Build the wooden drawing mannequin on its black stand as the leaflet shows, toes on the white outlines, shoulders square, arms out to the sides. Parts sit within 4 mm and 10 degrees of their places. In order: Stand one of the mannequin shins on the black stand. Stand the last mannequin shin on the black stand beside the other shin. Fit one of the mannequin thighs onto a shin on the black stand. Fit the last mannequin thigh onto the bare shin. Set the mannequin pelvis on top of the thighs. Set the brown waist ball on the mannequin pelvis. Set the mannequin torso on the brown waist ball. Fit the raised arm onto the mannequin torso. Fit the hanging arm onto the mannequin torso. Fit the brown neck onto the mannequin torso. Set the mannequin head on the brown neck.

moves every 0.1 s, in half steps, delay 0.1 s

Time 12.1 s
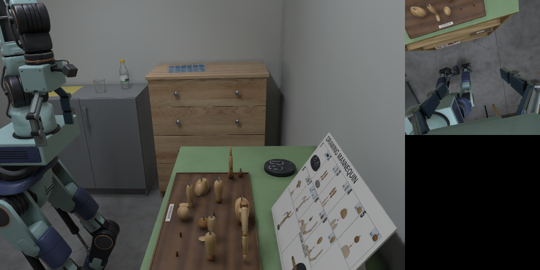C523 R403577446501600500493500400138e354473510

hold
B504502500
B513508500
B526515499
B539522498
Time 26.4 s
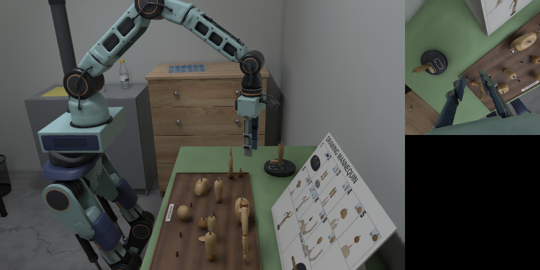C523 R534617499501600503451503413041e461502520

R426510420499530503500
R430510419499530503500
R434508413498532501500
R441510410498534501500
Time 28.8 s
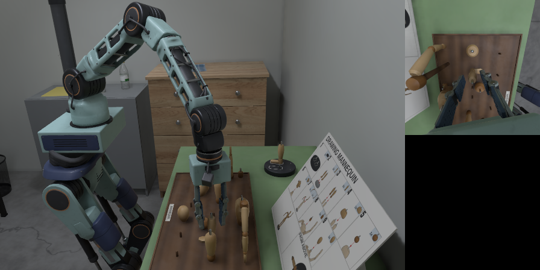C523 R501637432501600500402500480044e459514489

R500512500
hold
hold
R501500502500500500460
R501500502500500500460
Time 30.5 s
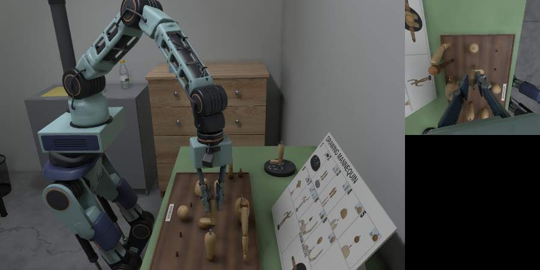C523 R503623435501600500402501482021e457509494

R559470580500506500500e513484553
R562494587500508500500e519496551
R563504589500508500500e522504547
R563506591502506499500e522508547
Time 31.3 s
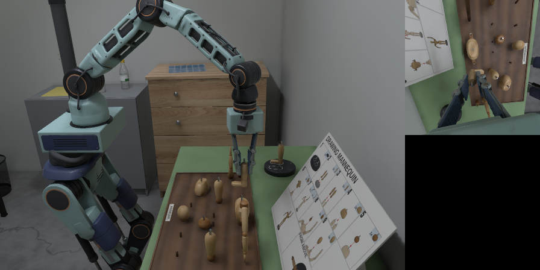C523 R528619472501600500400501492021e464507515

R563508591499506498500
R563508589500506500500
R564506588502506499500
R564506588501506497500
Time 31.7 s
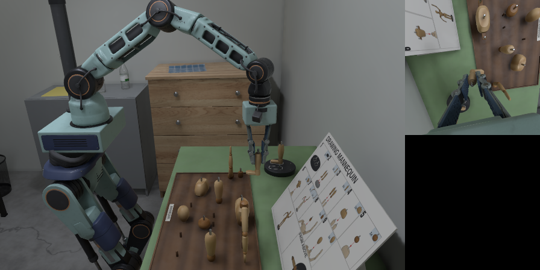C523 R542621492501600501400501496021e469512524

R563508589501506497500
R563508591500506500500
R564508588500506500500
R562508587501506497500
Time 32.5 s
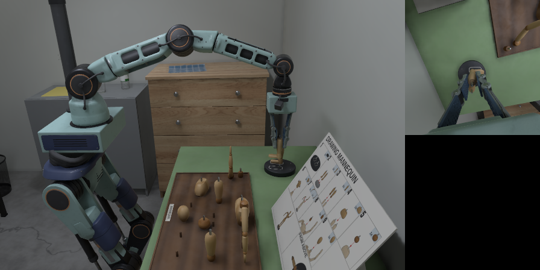C523 R566625528502600501400502505021e480534538

R506518504
hold
hold
hold
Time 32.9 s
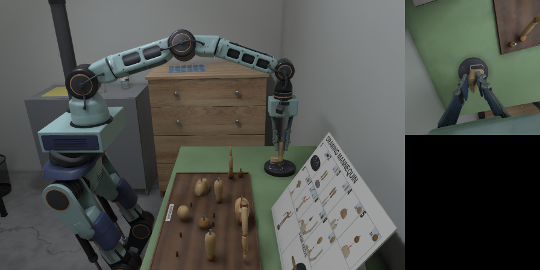C523 R567629529502600501400502506021e481538538

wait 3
R497512499498504501500
R497526499496508502500
R497528499
R500520500
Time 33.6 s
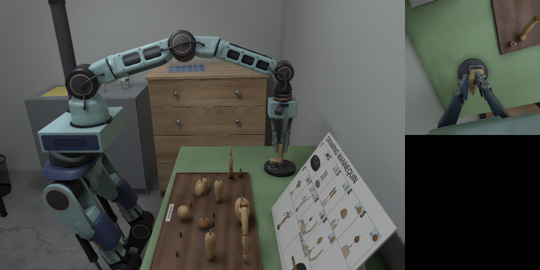C523 R567631529502600500400502508021e481539539

hold
hold
R500500500
hold
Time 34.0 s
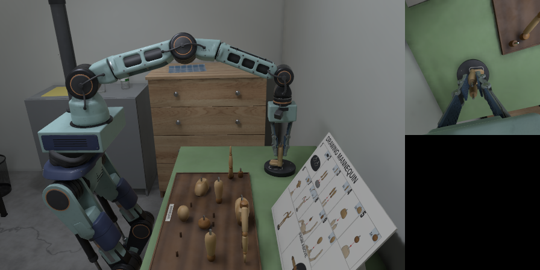C523 R567634529502600500400502509021e482540539

hold
R500504500
R500510500
R500514500
R500512500
hold
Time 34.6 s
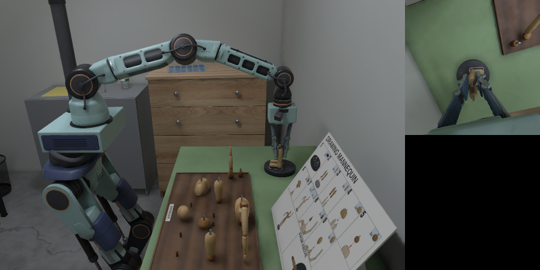C523 R567636529502600500400502509021e482541539

hold
R500500500
hold
R500500500500500500519
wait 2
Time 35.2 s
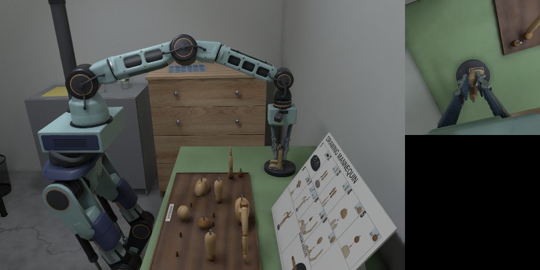C523 R567636529502600500400502509022e482542539

hold
hold
hold
hold
R500478500
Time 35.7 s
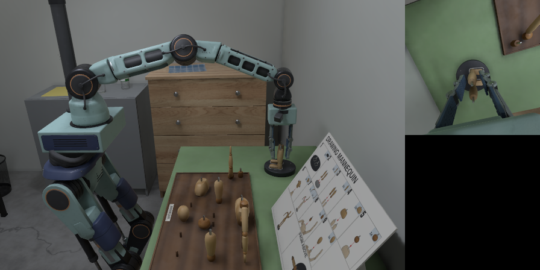C523 R567636529502600500400502509040e482542539

R498454501
R495430498498498501500
R487420490496494500503
R468422474494492500500
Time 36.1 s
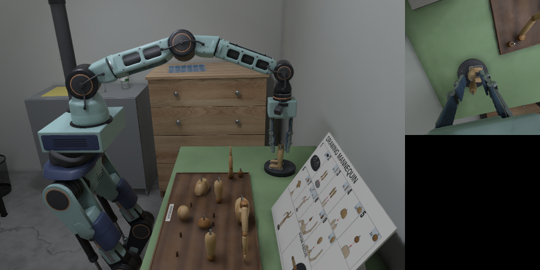C523 R566628529502600499400502508040e481536539

R444434458494490500503
R427466444494490500500
R419494436494490500500
R417510435494490502500
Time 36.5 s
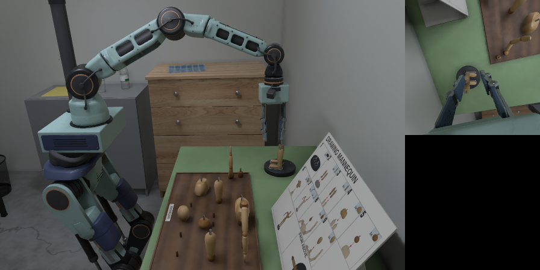C523 R556615520503600495400503501044e472518540

R416514433494490502503e464450496
R416514433494490502500
R418514437493490503500
R416516433492490501500
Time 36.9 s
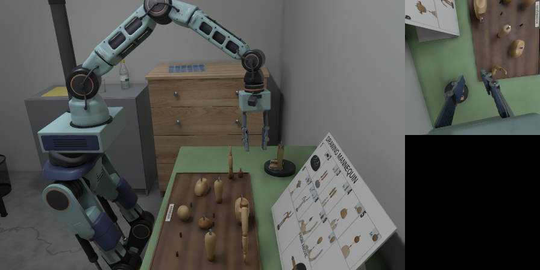C523 R538617506504600491400503494047e464505539

R417516435494490500503
R417514435494490502500
R417514435493490503500
R427518444494492502500
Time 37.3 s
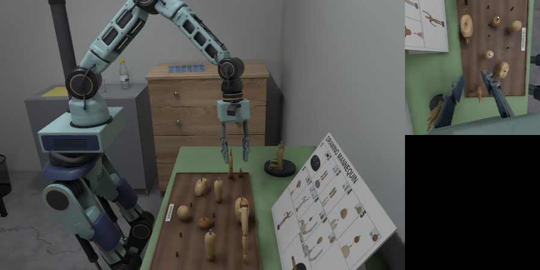C523 R520621491504599486401502486050e457497534

R440524454496494502500
R464530470496496502500
R484528487
R497518497
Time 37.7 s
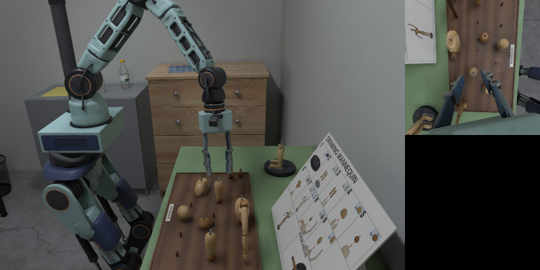C523 R508626481504598483402501481050e454495529

hold
hold
hold
hold
R501516497
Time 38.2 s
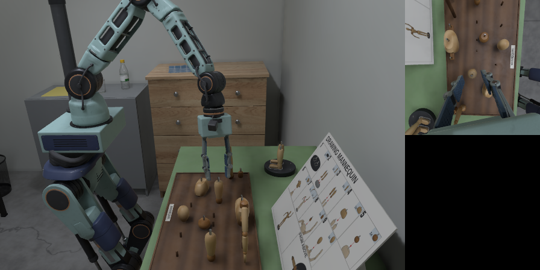C523 R507628480504598483402501481050e455496529

R500530496
R501538493
R501536493
R502530495
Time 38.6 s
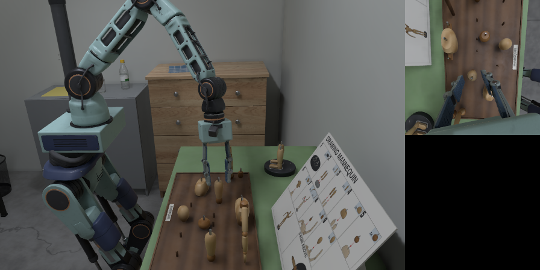C523 R507633479504598483402500481050e458499527

R500520496
R501510497
hold
hold
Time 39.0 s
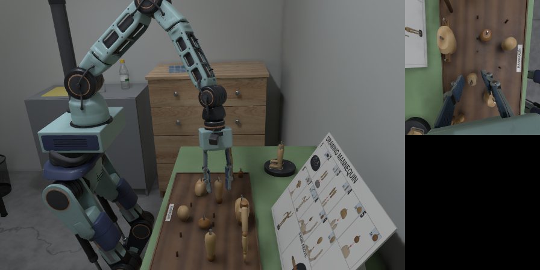C523 R507638478504598483402501481050e461502526

R498500501500500500460
R498500501500500500460
R500500500500500500460
R500500500500500500460
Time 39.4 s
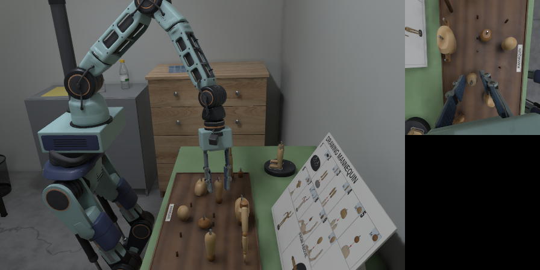C523 R507638478504598483402501481036e461502526

R500500500500500500470
hold
hold
hold
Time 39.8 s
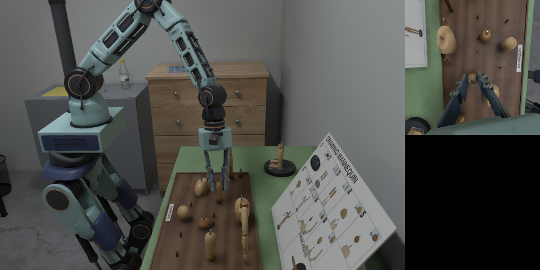C523 R507638478504598483402501481026e461502526

R500476500
R503452503
R514438512500496500500
R528440525500494500500
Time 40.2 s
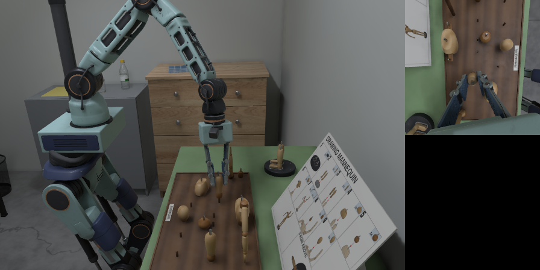C523 R508631479504598483402501480026e458499527

R550454547500492500500
R570468564500490500500
R577478572501488502500
R578480574500488500500
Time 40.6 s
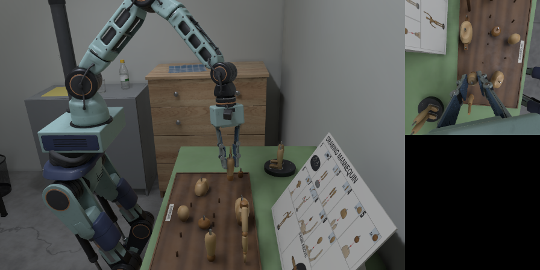C523 R520622490505598483404501474026e456497533

R578480574500490500500
R578478574500490500500
R578478574500490500500
R578478574499490498500
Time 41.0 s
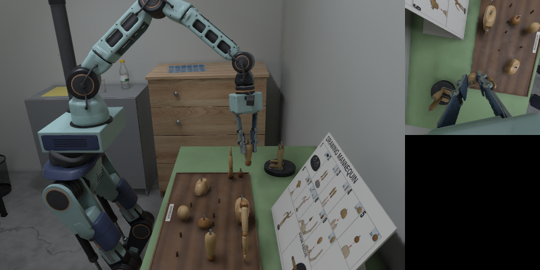C523 R536617506505599484406499466026e460502540

R578478574499488498500
R577480572502488499500
R580478573502490499500
R577480570501490497500
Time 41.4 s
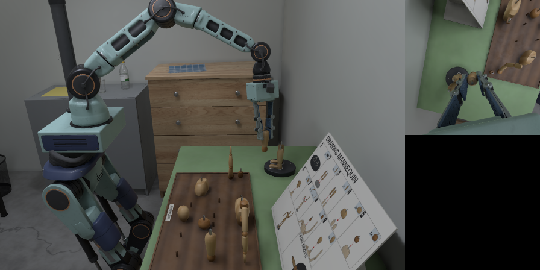C523 R553612523506599484409499459026e466510546

R574480569499490498500
R563482558500492500500
R547488541502494499500
R531492528501494497500
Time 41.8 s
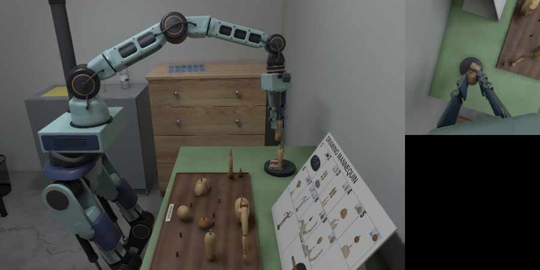C523 R567608537507598484412499453026e474524548

R516494513
hold
hold
R500500500
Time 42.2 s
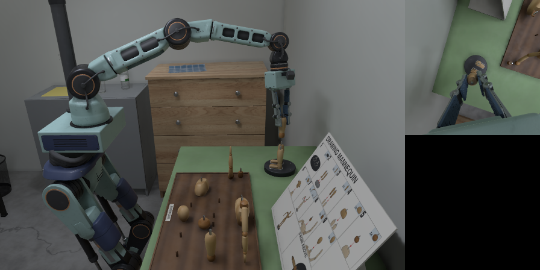C523 R570608539508598485413500451026e476529548

hold
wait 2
R500512500
R500526500503500501500
R500528500
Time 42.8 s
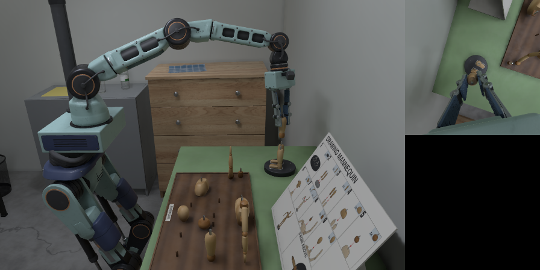C523 R570608539509598485413500451026e477529548

R500520500
hold
hold
hold
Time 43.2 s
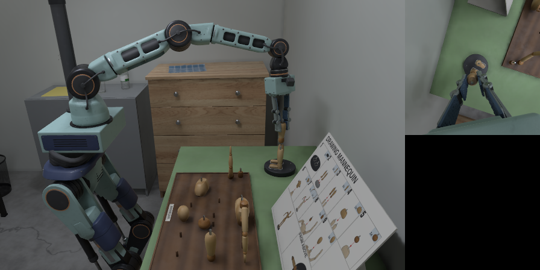C523 R570613539508599486413500451026e477531547

hold
hold
R502506499
R501512497
R499514498
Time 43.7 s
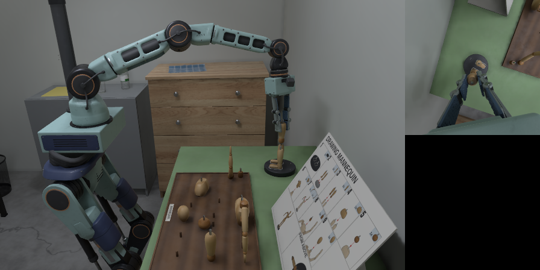C523 R570614539508599486413500451026e477531547

R500510500
hold
R500502500
hold
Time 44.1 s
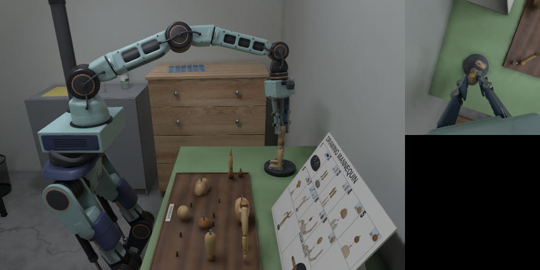C523 R570616539508599486413500451026e478532548

hold
R500500500500500500519
hold
hold
hold
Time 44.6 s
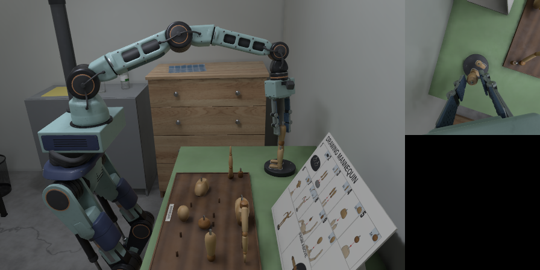C523 R570616539508599486413500451044e478532548

hold
hold
R499478503
R496454506
R492430506
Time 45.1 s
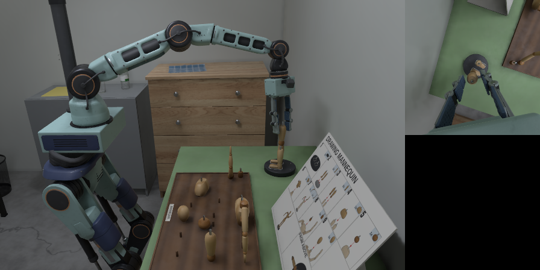C523 R570613540508599486413500451045e477531548

R486422497500498500500
R472430475500496500500
R459446448500496500500
R450476426501496502500
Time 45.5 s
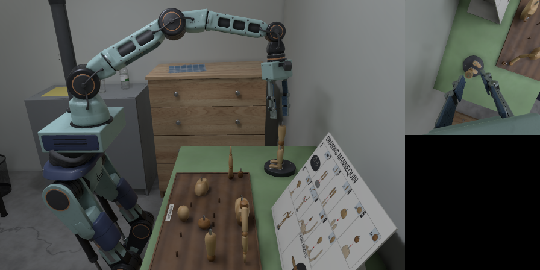C523 R565598536509599486414501449045e473521547

R449502413501496502500
R447520409500496500500
R447522409498496501500
R447522409498496501500
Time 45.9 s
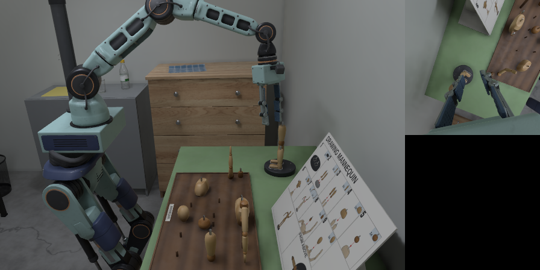C523 R554598517509599486415501447045e465507541

R450522410500496500503
R447522409500496500500
R447522409500496500500
R447522409
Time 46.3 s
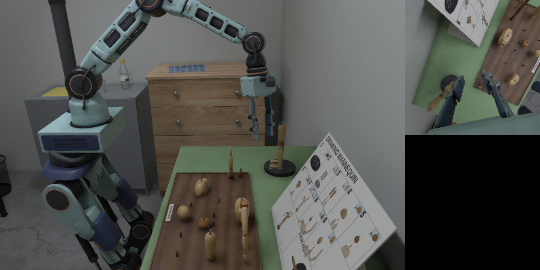C523 R543603498510599487417501444048e460501533

R448522411499496503500
R447522409498496501500
R447524409500496500500
R447522409500496500500
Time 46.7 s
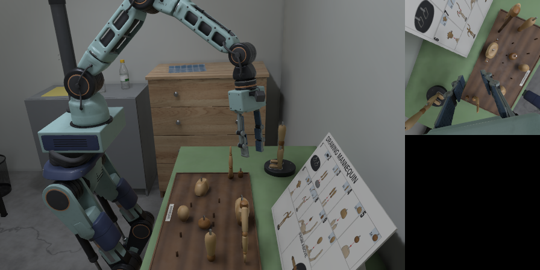C523 R532608478510599486419501442048e457498524

R449522408500496500500
R449522408500496500500
R447522409500496500500
R448522411498496501500
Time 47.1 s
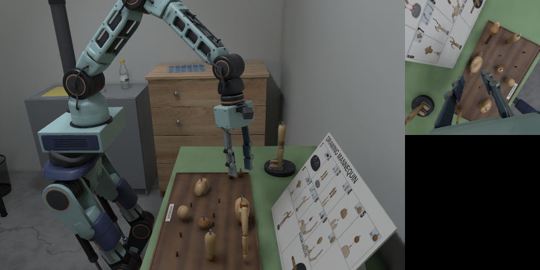C523 R521613458511599487421501439048e454498513

R448522411498496501503
R447522409500496500500
R449522408499496498500
R450522410499496498500
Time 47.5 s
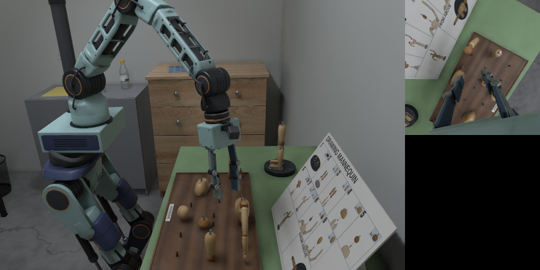C523 R511618438511599487423501437051e452500501

R448522411500496500500
R456524421500496500500
R463530435
R478532462
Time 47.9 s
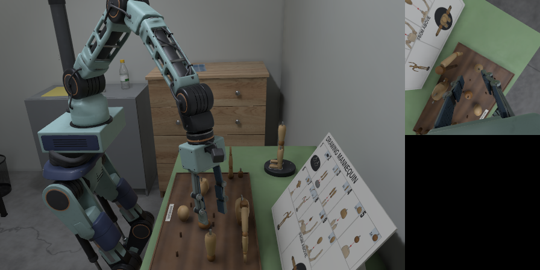C523 R501623420512599488425501434051e449504488

R491528484
R498518496
hold
hold
